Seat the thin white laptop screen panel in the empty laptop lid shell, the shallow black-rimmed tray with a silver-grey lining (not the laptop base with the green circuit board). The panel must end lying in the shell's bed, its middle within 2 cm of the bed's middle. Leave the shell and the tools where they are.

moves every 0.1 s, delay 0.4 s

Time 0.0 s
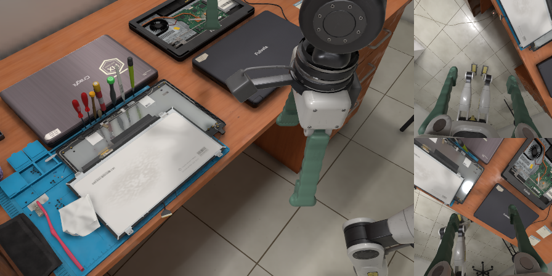C552 R504626437500600500499500600124e566522468 L532616328500600500499500600124e539515258

hold
R498501496500499501500
R495503491499498502491
R490508480498495504500
R483512468497491506491
R479515460497489508500
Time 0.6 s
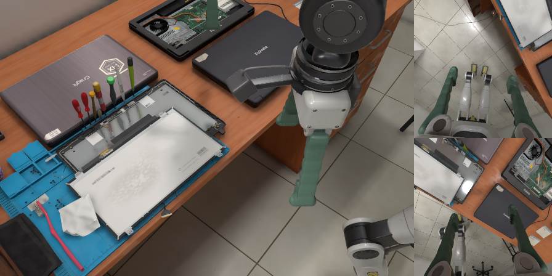C552 R504626437500600500499500600124e566522468 L532616328500600500499500600124e539515258

R476518456496489509492
R476520455495488509500
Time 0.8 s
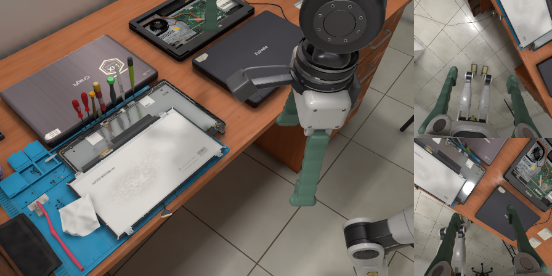C552 R502627434498600499497501600115e565523467 L532616328500600500499500600124e539515258

R476521455495488510492e480516491
R477522455495488510500e479521492
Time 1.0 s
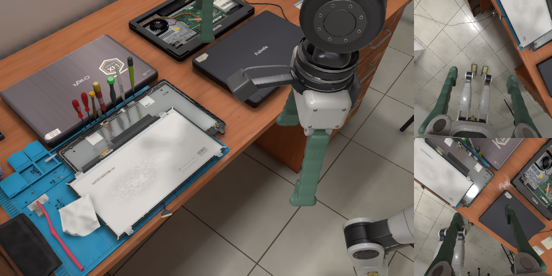C552 R499629428494600498491502600109e562523466 L532616328500600500499500600124e539515258

R477523456496488510493e478529494
R477525458496488510500e479532495
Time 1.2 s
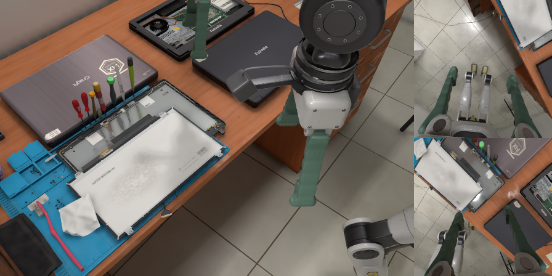C552 R493634416487599493481504598101e558525463 L532616328500600500499500600124e539515258

R477527458495488510500e480531493
R478529459495488510500e481537494
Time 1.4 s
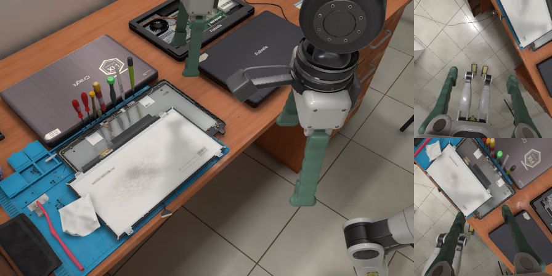C552 R488638407481598489471505596094e553528460 L532616328500600500499500600124e539515258

R479531461495488510500e483546497
R480535464495488510500e485544495
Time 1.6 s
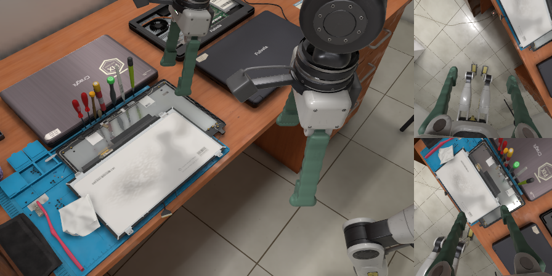C552 R483644397476596485462505592087e548534458 L532616328500600500499500600124e539515258

R481537466495488510500e487539491 Le500501501
R484539469496488510500
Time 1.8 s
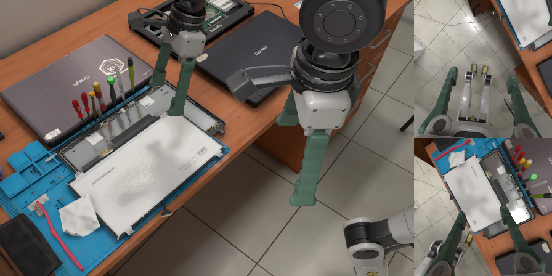C552 R478649388471593479454506589087e543540456 L532616328500600500499500600124e539515258

R486539474496489510500
R490533482496491508500
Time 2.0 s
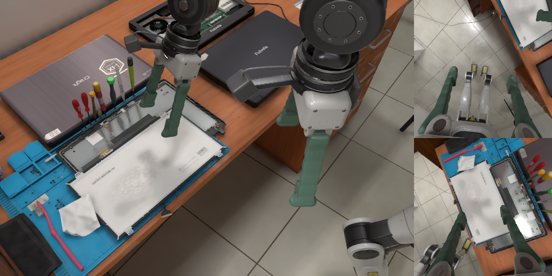C552 R474656380467591473446505584087e539550455 L532616328500600500499500600124e539515258

R494523491497494506500
R497512497
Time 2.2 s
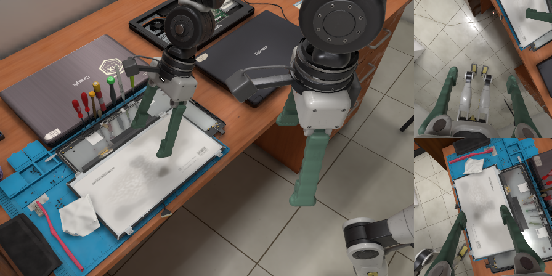C552 R470665372464587467438504578087e536558452 L532616328500600500499500600124e539516258

R499505499
R499501500500499501500
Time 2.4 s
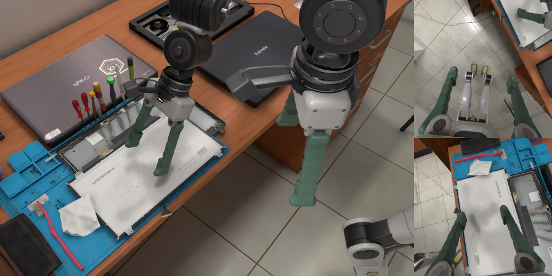C552 R467673367462584462432502573087e533565449 L532616328500600500499500600124e539515258

R500500500
R500500500500500500500
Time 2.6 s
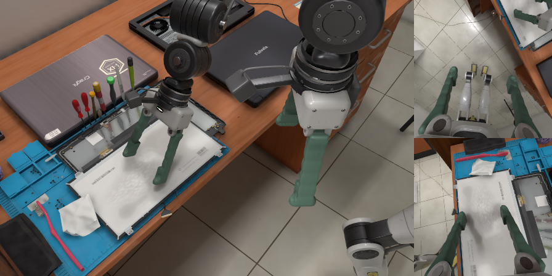C552 R466676366460583460429501571087e533570449 L532616328500600500499500600124e539515258

R500503500
R500508500
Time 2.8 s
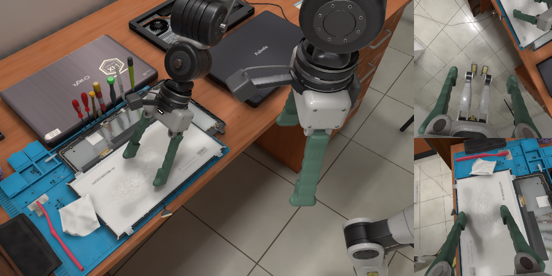C552 R466678365460582459429500570087e533571449 L532616328500600500499500600124e539515258

R500510500
R500508500e501509501
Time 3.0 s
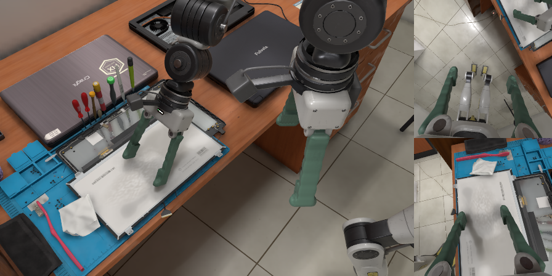C552 R466678365460582459428500570087e533571449 L532616328500600500499500600124e539515258

hold
R501503501
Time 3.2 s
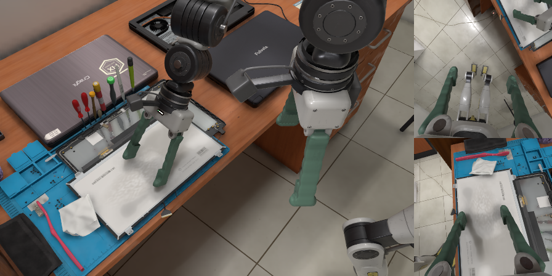C552 R466679365460582459429500570087e533571449 L532616328500600500499500600124e539515258

hold
hold
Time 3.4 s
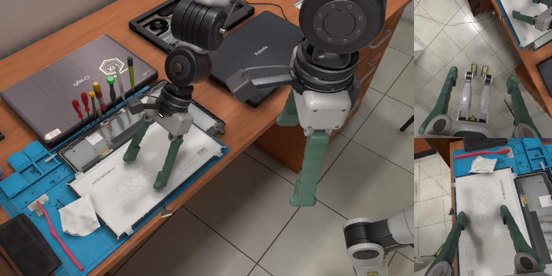C552 R466680365460582459429500570087e532573448 L532616328500600500499500600124e539516258

R500502503
R498502505
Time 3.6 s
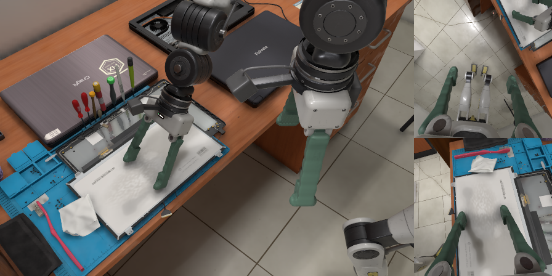C552 R466681365459582459429500570087e533574449 L532616328500600500499500600124e539515258

R496502510
R495502514
R494502518
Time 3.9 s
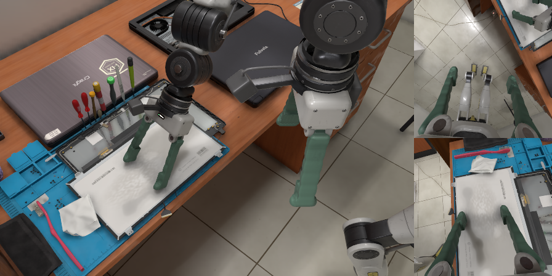C552 R466681365459582459429499570087e533574449 L532616328500600500499500600124e539515258

R493502521
R493502521
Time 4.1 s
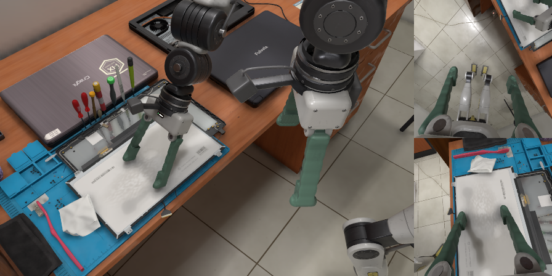C552 R466681366459582459429499570087e533574449 L532616328500600500499500600124e539515258

R494503521
R495503522
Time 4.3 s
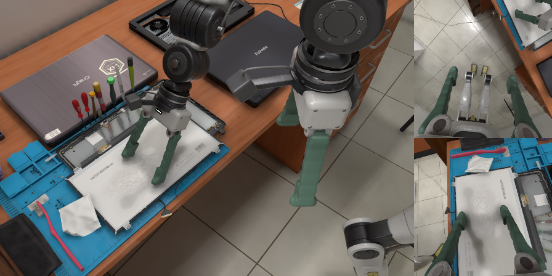C552 R464681369459582459429500570087e534574450 L532616328500600500499500600124e539515258

R498504522
R501504520
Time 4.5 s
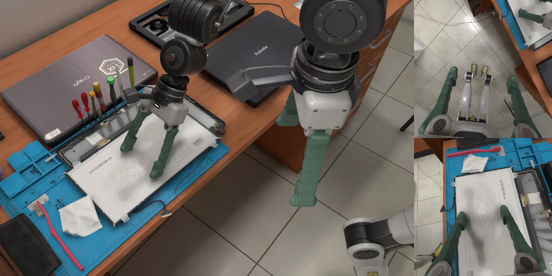C552 R463681373460582459428500570087e535574452 L532616328500600500499500600124e539515258

R504504517
R505504512
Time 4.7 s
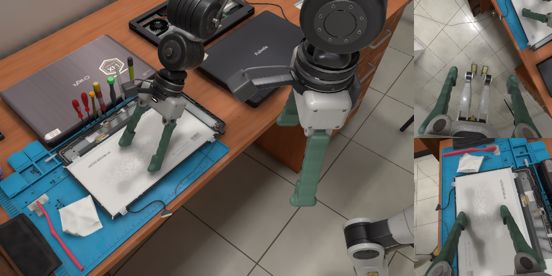C552 R462681377460582459429500570087e536573454 L532616328500600500499500600124e539515258

R504502507
R502502504
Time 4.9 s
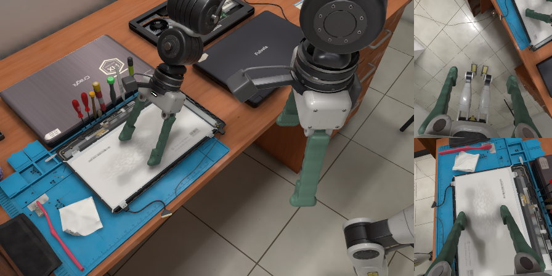C552 R461681381460582459429500570087e537573456 L532616328500600500499500600124e539515258

hold
hold
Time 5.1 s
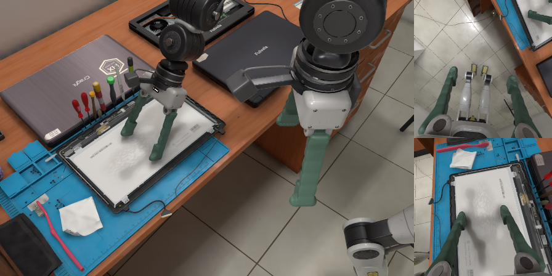C552 R462682385459582459429500570087e539573458 L532616328500600500499500600124e539515258

R501496501
R501488501500500500515
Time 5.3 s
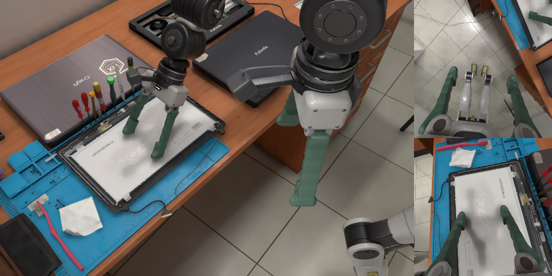C552 R463682386460582459429500570087e539573459 L532616328500600500499500600124e539515258

R501473498
R503462497500500500527
R505457494
